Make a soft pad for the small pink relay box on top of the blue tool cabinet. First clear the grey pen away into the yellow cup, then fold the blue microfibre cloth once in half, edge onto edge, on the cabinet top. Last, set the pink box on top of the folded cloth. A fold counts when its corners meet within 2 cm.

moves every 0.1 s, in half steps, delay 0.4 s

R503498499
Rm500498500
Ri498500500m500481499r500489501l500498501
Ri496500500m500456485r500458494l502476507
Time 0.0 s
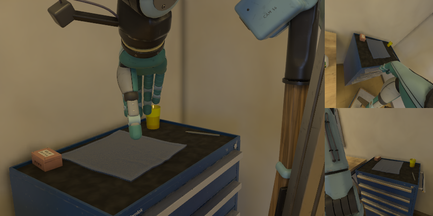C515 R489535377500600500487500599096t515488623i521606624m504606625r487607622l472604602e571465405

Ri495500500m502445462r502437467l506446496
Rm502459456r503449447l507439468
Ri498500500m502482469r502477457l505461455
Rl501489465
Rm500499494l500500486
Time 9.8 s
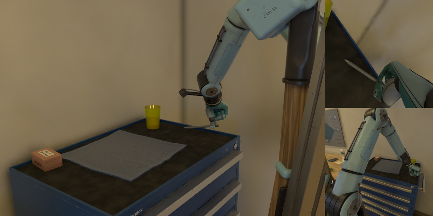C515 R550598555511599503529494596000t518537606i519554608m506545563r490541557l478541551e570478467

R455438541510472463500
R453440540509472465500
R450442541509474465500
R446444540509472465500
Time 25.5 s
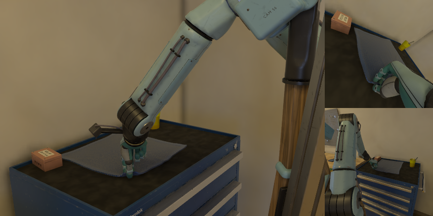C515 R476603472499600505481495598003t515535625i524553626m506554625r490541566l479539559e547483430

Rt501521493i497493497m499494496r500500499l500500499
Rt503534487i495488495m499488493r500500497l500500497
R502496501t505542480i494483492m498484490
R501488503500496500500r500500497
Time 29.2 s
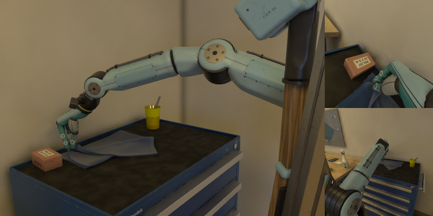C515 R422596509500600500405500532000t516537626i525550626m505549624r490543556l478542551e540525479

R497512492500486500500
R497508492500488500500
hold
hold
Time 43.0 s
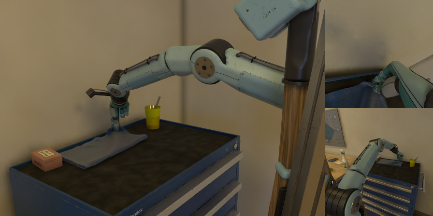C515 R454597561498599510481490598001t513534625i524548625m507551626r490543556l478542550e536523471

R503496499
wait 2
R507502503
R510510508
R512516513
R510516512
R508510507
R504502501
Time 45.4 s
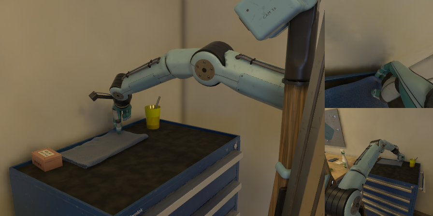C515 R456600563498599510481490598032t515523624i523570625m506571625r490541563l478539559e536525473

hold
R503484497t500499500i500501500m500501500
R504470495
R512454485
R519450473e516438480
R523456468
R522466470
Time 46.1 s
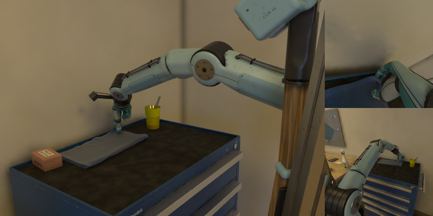C515 R456600563498599510481490598031t515524624i523570625m506570625r490541566l478539560e536525473

R516482480
R511490489
hold
hold
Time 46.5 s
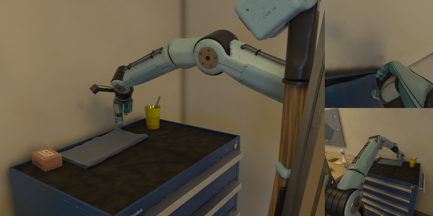C515 R458592560498599510481489598033t515523624i523571625m506571625r490541566l478539560e538516470

hold
R497496492502494501500t500498500i500502500m500502500
R490496486504488500500t500494500i500505500m500505500
R484494475507478498500t500491500i500508500m500509500
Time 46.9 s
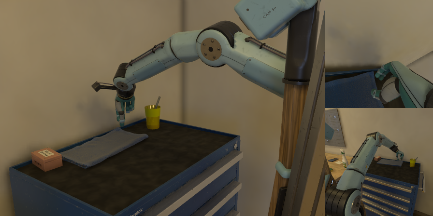C515 R460590558498599510481489598033t515523624i523571625m506571625r490541566l478539560e539511468

R480494469508472497500t500489500i500510500m500510500
R476492463510464497500t500489500i500511500m500511500
R473492460510460495500t500489500i500511500m500511500
R469492456512456496500t500489500i500511500m500511500
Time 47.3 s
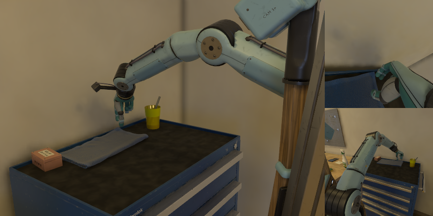C515 R459590556498599512477488597039t515520624i523574625m506574625r490541566l478539560e539510467

R468492454512456496500
R466490453512454496500
R466492453512454496500
R468492454513454494500
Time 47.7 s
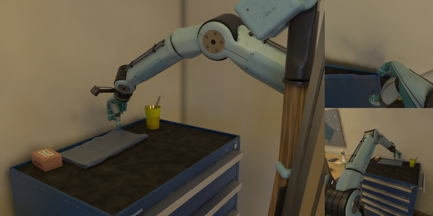C515 R454589550498599517456484588067t515506625i523588625m507588625r490541566l478539560e540507464

R470490454512456496500
R468490454512456496500
R468492454512456496500
R468492454512454496500
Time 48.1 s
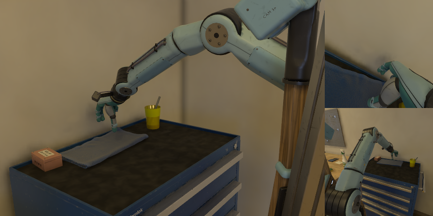C515 R448589543495597523433479572078t515500625i523593625m507593625r490541566l478539560e541503462

R470492454510454495500
R469492456510454495500
R469492456512454496500
R468492454512454496500
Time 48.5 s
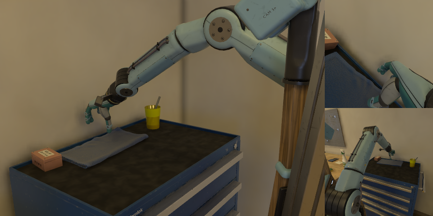C515 R442587535491595529416477549078t515500625i523593625m507593625r490541566l478539560e543501463

R468492454512454496500
R469492456512456496500
R469490456512456496500
R469490456510456495500
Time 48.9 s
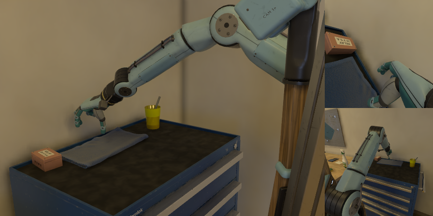C515 R436587527485594532405478522078t515500625i523593625m507593625r490541566l478539560e548501471

R469492456510454495500
R469490456510454495500
R469490456512454496500
R469490456512454496500
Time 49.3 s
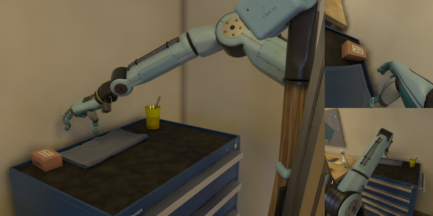C515 R430586520479591535402480494078t515500625i523593625m507593625r490541566l478539560e553507483

R469492456512454496500
R469494456512454496500
R468494456512454496500
R468494456512456496500
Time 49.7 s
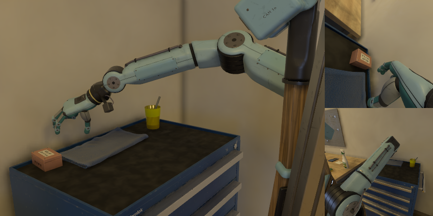C515 R424584512473590534407485466078t515500625i523593625m507593625r490541566l478539560e555519493

R468498454510458495500
R465512450508470497500
R462526447
R466532453
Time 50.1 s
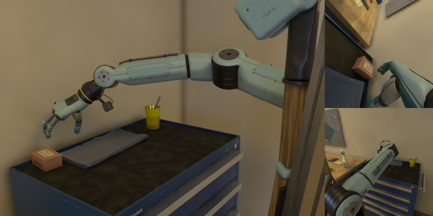C515 R418583505466588532420491441078t515500625i523593625m507593625r490541566l478539560e551532494

R476530467
R489518483
R497508492
hold
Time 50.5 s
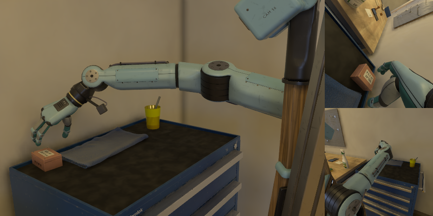C515 R411586496463588530430495428078t515500625i523593625m507593625r490541566l478539560e542540487

hold
hold
R503498499
R503502499
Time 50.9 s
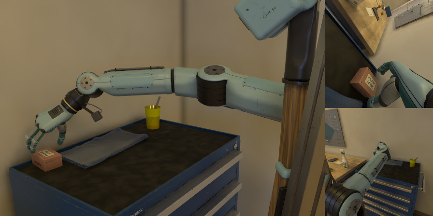C515 R409590494463588530430495428078t515500625i523593625m507593625r490541566l478539560e539542484

R501506496
R500510496501498503500
R500510496
R501512498
R501510498500498500500
R501512496
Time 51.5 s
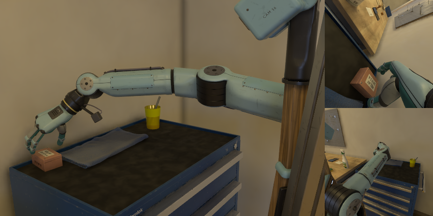C515 R408591493463588530430495429078t515500625i523593625m507593625r490541566l478539560e539543484

R501510496
R501510498
R503510499
R503512499
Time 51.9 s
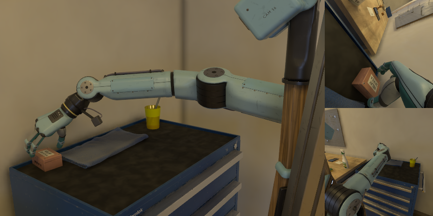C515 R408593493462587530431495428078t515500625i523593625m507593625r490541566l478539560e539544484

R503512499
R503512499
R501510498
R503510499
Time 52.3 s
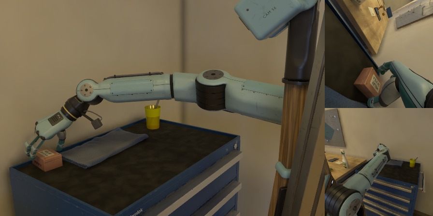C515 R408596493462587530431495427078t515500625i523593625m507593625r490541566l478539560e538546484

R503510499
R503506499
hold
hold
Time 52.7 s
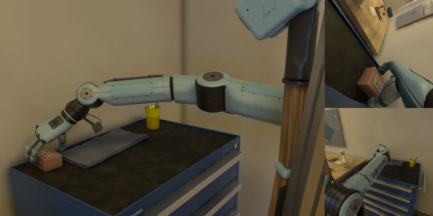C515 R408598493462587530431495427078t515500625i523593625m507593625r490541566l478539560e538547484

hold
Rt500503500i500495500m500496500
Rt500506500i500492500m500493500
Rt500509500i500489500m500490500
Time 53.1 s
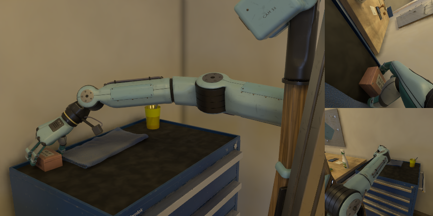C515 R408600493462587530431495427078t515500625i523593625m507593625r490541566l478539560e538548484

Rt500511500i500489500m500490500
Rt500511500i500494500m500495500
Rt500498500i501500500m500495500
Rt500503500i500498500m500498500
Rt501512499i500493500m500494499r500500498l501500498
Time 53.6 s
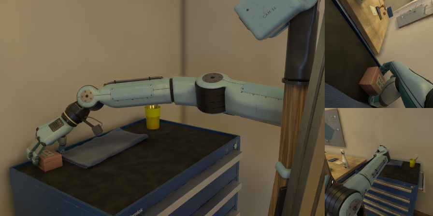C515 R408600493462587530431495427062t515507625i523584625m507585625r490541566l478539560e538548484

Rt501522497i499490499m500492498r500500497
Rt502523497i499490499m499490498l501500497
Rt501523497i499487499m499488498r500500497
Rr500500497l501500497
hold
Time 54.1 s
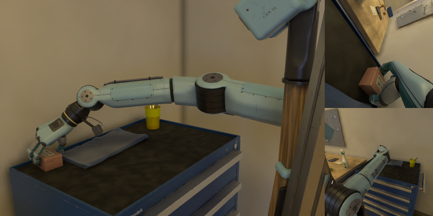C515 R408600493462587530431495427057t515509625i524581625m507581625r490541565l479539559e538548484

Rr500500497l500500498
Rm500489497l500500498
hold
R503490499r499501498l500501498
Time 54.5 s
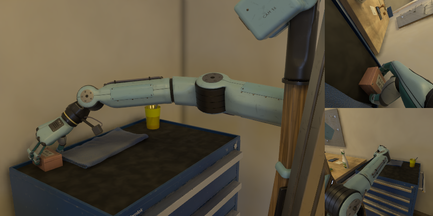C515 R408600493462587530431495427055t515511624i524580626m506580626r491540561l479539556e538548484

R503478497
R503460497e504486501
R508440497500498500500r500501499l500501499
R524434509500494500500
R550440532500492500500
R574458558500492500500i499488498r500501499l500501499
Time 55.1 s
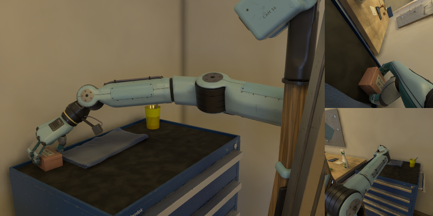C515 R408599493462587530431495427055t515510625i524580626m506580625r490541557l479540552e538547484

R589478575500490500500
R595492581500490500500
R598498584500490500500e590506579
R600498587500490500500
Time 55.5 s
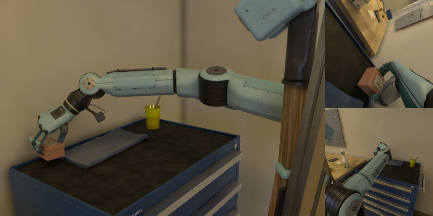C515 R411589495461587529433495426055t515510625i524580626m506580625r490542557l478541552e542542488

R600498587500490500500
R594502585500490500500
R587512576498492499500
R571526561500494500500
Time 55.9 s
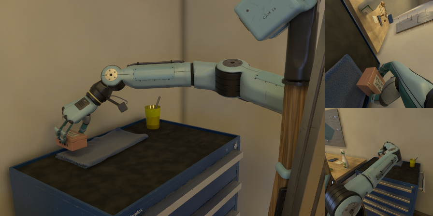C515 R427587508459587527438495422055t515510625i524580625m506580625r490542556l478542551e557540502

R549540540500496500500
R528546521
R512540509
R506526502
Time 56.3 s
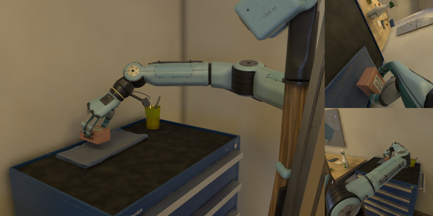C515 R443588523457587525442495418055t515510625i524580625m506580625r490542556l478542551e571542512

hold
hold
hold
R501496498
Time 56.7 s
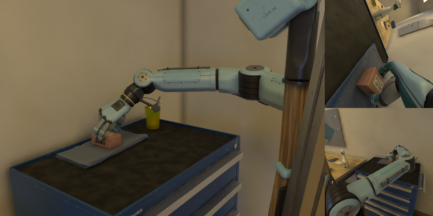C515 R450596529457587524444495417055t515510625i524580625m506580625r490542556l478542551e576547515

Rt504523497r500501500
R501498498
hold
R501496498
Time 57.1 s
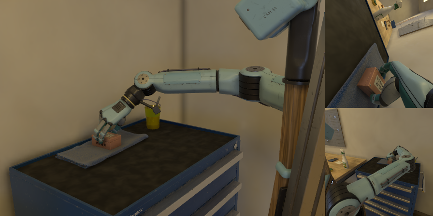C515 R450597529457587524444495418055t513511624i524580625m506581625r490542556l478542551e576547515

hold
hold
hold
hold
hold
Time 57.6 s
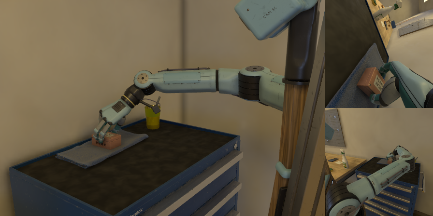C515 R450596529457587524444495417055t514511624i524580625m506580625r490543556l478542551e576547515

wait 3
R501500498t502513499i499493499m500494499
R503506499t500501500i500499500m500499500
R503510499t500499500i500501500m500501500
hold
Rt501500500i500501500m500501500
Rt501499500i500501500
Rt501495500i500504500m500504500
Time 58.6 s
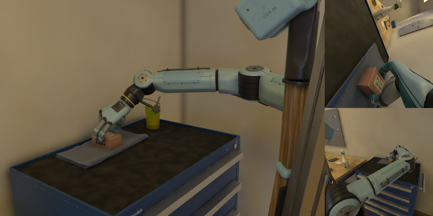C515 R450596529457587524444495417056t514510624i524580625m506581625r490543556l478542551e576547515

Rt501493500i500509500m500509500r500498503l500498503
Rt500491500i500511500m500512500r500497504l500499503
Rt500493500i500509500r500499505l501498506
Rt500496500r500499503l501500504
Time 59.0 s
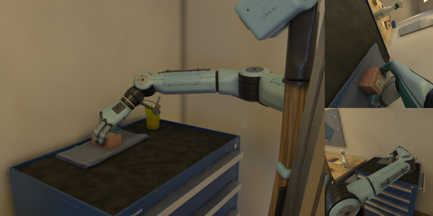C515 R450598529457587524444495417059t514508624i524582625m506583625r490543556l478542551e576548515

Rt500499500l500500503
Rr500500502l500500502
Rr500500502
hold
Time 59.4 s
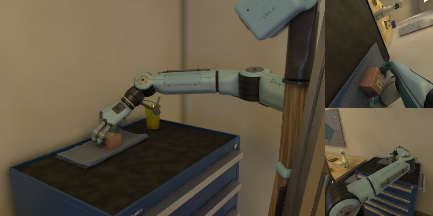C515 R450598529457587524444495417080t515499624i524593625m507594625r490541560l478540554e576548515

Rr500500502l500500501
R501492498r500500502
R501482498
R501468496r500500502l501499501
R503452497
R509436493
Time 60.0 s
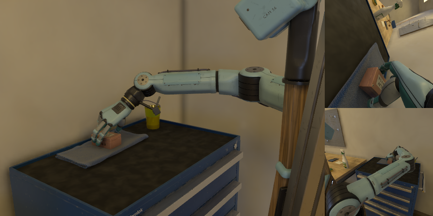C515 R450598529457587524444495417082t515498624i524595625m507595625r490540563l478540558e576548515

R518422486
R531414475
R543412465
R551420462e560440510
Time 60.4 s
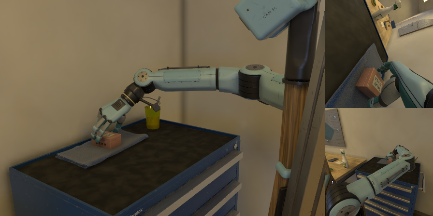C515 R450594529457587524444495417082t515498624i524595625m507595625r490540566l479539560e576545515

R552432460e558450509
R545446466
R537458471
R525470479
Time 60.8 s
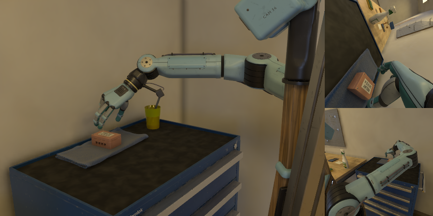C515 R454580526457587524444495418082t515498624i524595625m507595625r490540566l479539560e582535515

R514482486
hold
hold
hold
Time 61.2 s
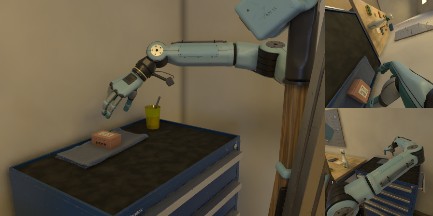C515 R462570521457587524444495418082t515498624i524595625m507595625r490540566l479539560e591527517

hold
R501498498
hold
hold
